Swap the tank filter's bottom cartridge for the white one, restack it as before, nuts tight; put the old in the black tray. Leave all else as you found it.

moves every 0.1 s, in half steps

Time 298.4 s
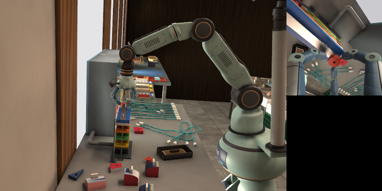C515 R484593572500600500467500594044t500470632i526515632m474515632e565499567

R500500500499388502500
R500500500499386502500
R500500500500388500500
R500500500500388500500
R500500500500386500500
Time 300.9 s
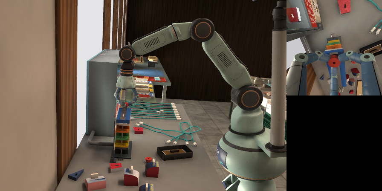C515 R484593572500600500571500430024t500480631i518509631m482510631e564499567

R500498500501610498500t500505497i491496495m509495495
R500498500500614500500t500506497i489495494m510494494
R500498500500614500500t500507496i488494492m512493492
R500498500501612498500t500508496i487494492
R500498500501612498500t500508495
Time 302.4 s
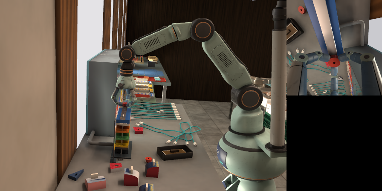C515 R484593572500600501435500576024t500480631i518509631m482510631e564499567

R502498501500614500500
R502498501500612500500
R500498500500614500500
R500498500500614500500
R500498500500612500500t500506496i489496493m510494493
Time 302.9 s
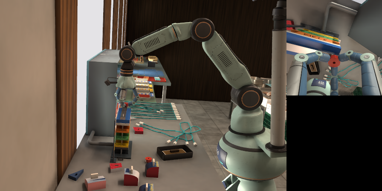C515 R484593572500600500535500594024t500480631i518509631m483510631e565499567

R500498500501614498500t500504497i491497495m507495495
R500498500501606498500
R500498500500566500500i491498495
R500498500500524500500t500505497i490498495m508494495
Rt500507496i488497493m509493494
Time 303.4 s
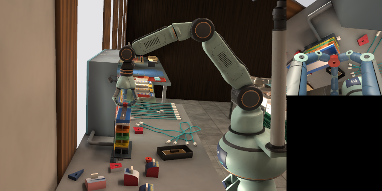C515 R484593572500600500583500556024t500479631i518509631m484511631e564499567

Rt500508496i487496492m510492493
Rt500508495i486496491m510491492
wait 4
Rt500504497i492498496m505495496
Rt500499500i499500500m501500500
Rt500498500i502501500m498501500
Rt500496500i503502500m496502500
R500498500t500492501i507505500m493503500
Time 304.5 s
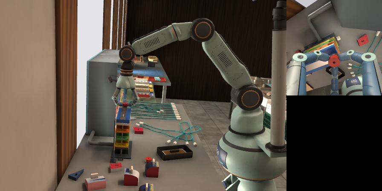C515 R484593572500600500583500556030t500476631i521510631m481513631e564499567

Rt500492501i506505501m492503501
Rt500495501m494502501
Rm497501501
R500492500
R500474500
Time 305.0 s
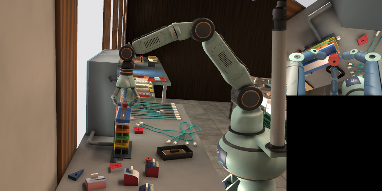C515 R484591572500600500583500556044t500470632i526515632m474515632e565499567

R509464487500494500500
R524466463500484500500
R538476439500464500500
R548488424500440500500
R554496418498422499500
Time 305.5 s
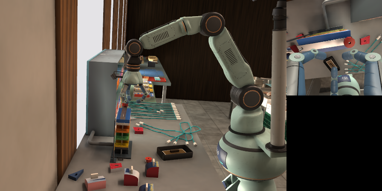C515 R493585558500600501558500581044t500470632i526515632m474515633e573493562

R551500418498412499500
R547506425498410499500
R545514429498408499500
R542524434497408501500
R537534440497408501500
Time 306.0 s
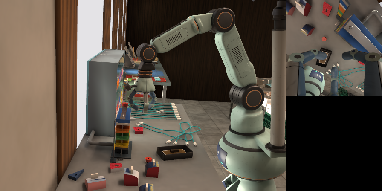C515 R505589538500600500476500597044t500470632i526515632m474515633e581488557

R533546447500408500500
R528560456500410500500
R524572463498410499500
R518582471498410499500
R513592480497414501500
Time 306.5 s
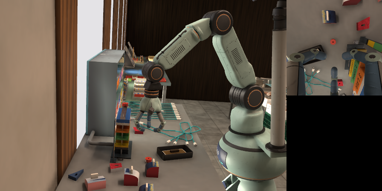C515 R512608527500600500410500544044t500470632i526515632m474515633e577491552

R510598485499420502500
R507590492500440500500
R505578496500466500500
R501556498499486502500
R500534500
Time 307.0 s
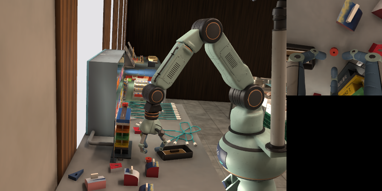C515 R513629525500600500400500507044t500470632i526515632m474515633e566500547

R502518501
R502508501
hold
hold
R499514502
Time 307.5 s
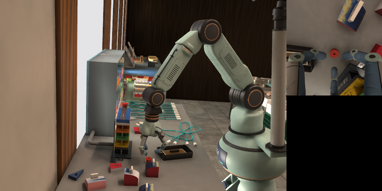C515 R513631526500600500400500507044t500470632i526515632m474515633e565501547

R499528502
R500534500
R500536500
R502532501
R500522500
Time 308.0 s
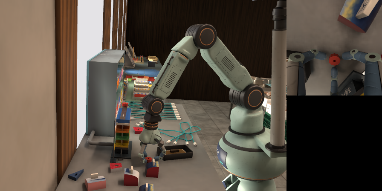C515 R513640526500600500400500507044t500470632i526515632m474515633e560506545

R500510500
hold
hold
R500500500t500503500i495497500m505497500
Rt500510500i490494500m510494500
Rt500513500i490494500m510494500
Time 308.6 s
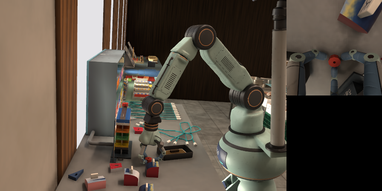C515 R513641526500600500400500507036t500473632i522512632m478513633e559507545

Rt500511500i491495500m506496500
Rt500498500i499500500m501499500
Rt500497498i497498497m503498497
Rt500500497i495496495m507496495
Rt500504497i493496495m508496495
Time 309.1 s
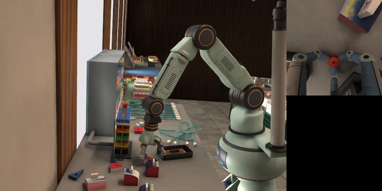C515 R513641526500600500400500507026t500477632i518509632m482510632e559507545

Rt500504498m507497496
R500496500i494498497m506497497
R500492500
R500486500
R500480500i494497497
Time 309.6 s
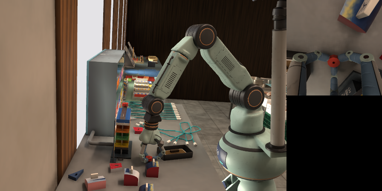C515 R513639526500600500400500507025t500478631i517509631m483509632e560506545

R500486500
hold
hold
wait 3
R500502500
hold
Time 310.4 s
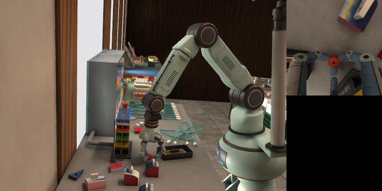C515 R513637526500600500400500507025t500478631i517509631m483509632e561505545

hold
hold
R500480500500494500500t500506497i491494494m509494494
R500460500500484500500t500509495i487492491m513492491
R500440500500456500500t500510495i486492491m514492491
R498428499500426500500
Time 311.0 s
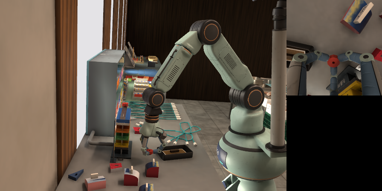C515 R513629526499600500400499490024t500478631i517509631m483509631e565500547

R496426500500412500500
R494434503501410498500
R491440504501408498500
R487444502498408499500
R485446503498406499500
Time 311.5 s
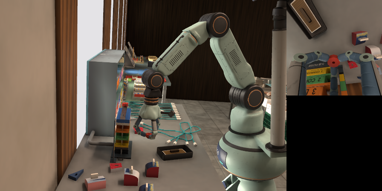C515 R511611526500600500442500419024t500478631i517509632m483509632e574493550

R482448504500406500500
R478452506499406502500
R476454507499406502500
R471454507500406500500
R466456509500406500500
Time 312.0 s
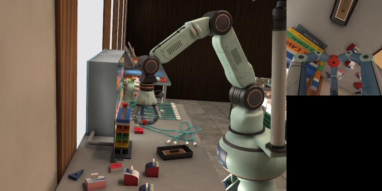C515 R505598528500600500527500404024t500478631i517509632m483509632e576492552

R459460512500406500500
R455462516499406502500i487491490
R448462517499406502500
R440464518499412502500
R438480519500434500500
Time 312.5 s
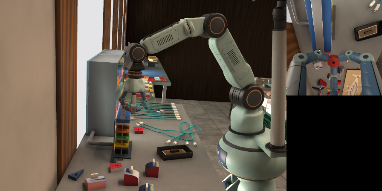C515 R492587533500600500591500459024t500478631i517508632m483509632e571495553

R443496517500458500500
R465508510501478503500
R486514504
R497512501500500500500
R500506500
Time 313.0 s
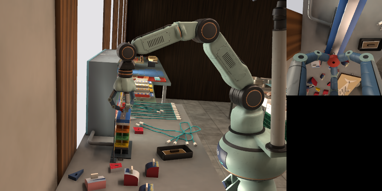C515 R484588535500600500598500478024t500478631i517508632m483509632e564500553

R500502500
hold
hold
R501504498502500501500
R501508498
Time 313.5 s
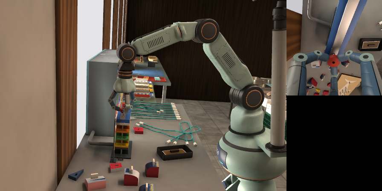C515 R484589535500600501598500478024t500478631i517508632m483509632e564500553

R501508498
R500508500
R500508500
R500508500
hold
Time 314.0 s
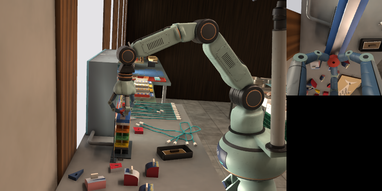C515 R484591535500600501598500478024t500478631i517508632m483509632e564501553

hold
hold
R500506500
R500512500500508500500
R500510500500546500500
R500504500501588498500
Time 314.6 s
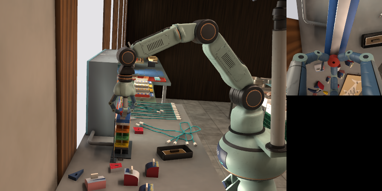C515 R484592535500600501590500455024t500478631i518508632m484509632e563501553

R498504499501606498500
R498504499501610498500
R498504499501612498500
R498504499501612498500
R499504502500610500500
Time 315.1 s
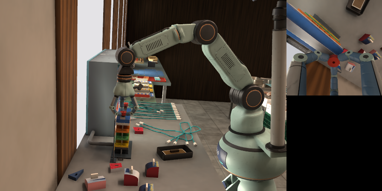C515 R483592535501600500507500400024t500478631i518508632m484509632e563502552

R499504502500612500500i486491489m512492491
R499504502501612498500
R499504502499612497500
R499502502499612497500
R499502502501610498500
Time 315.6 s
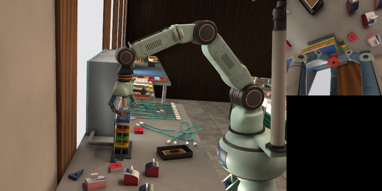C515 R483592535501600499417501445024t500478631i518508632m484509631e562502553

R501504503500612500500
R501502503500610500500
R501502503501612498500
R501504503501610498500
R502502501500610500500
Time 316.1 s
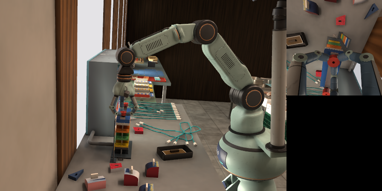C515 R483593535500600499410500544024t500478631i518508631m484509631e563502553

R502502501500610500500
R502502501500610500500
R502502501501610498500
R502502501501610498500
R503504499500612500500
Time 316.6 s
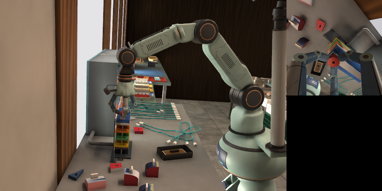C515 R483593536499600500493500600024t500478631i518508631m484509631e563501553

R503502499500612500500
R503502499501610498500t500510494i486491490m511491492
R501502498501610498500
R501502498500602500500t500508496i489493493m509493494
R501502498500564500500t500503499i496497498m503498498
